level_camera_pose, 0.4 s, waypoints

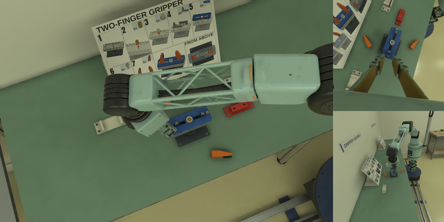R -9 1116 399, 31 94 12, 55 -8 -83, 31. Base. Camera 1244, -1 93 37, 100 1 0
R498779350531594512555492417031 B500500500

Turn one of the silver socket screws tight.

R500779349515599504573492433032
